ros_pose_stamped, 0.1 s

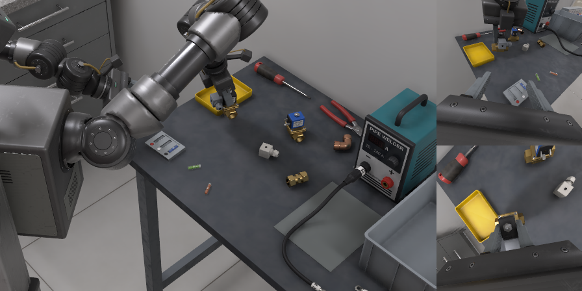R 525 -468 97, 18 -24 -96, -90 -44 -6, 30. L 449 -273 120, 15 -86 -48, -99 -12 -11, 76. Camera -929 -554 1360, 71 5 -71, 9 -100 2
right_pose: {position: {x: 0.5253, y: -0.4679, z: 0.0972}, orientation: {x: 0.836, y: -0.528, z: 0.139, w: 0.053}}
right_gripper: {position: 0.0298}
left_pose: {position: {x: 0.4485, y: -0.2735, z: 0.1205}, orientation: {x: 0.625, y: -0.592, z: 0.409, w: 0.303}}
left_gripper: {position: 0.0760}

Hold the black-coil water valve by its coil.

right_pose: {position: {x: 0.5005, y: -0.4181, z: 0.0960}, orientation: {x: 0.792, y: -0.593, z: 0.136, w: 0.052}}
right_gripper: {position: 0.0004}
left_pose: {position: {x: 0.4480, y: -0.2733, z: 0.1206}, orientation: {x: 0.625, y: -0.592, z: 0.409, w: 0.302}}
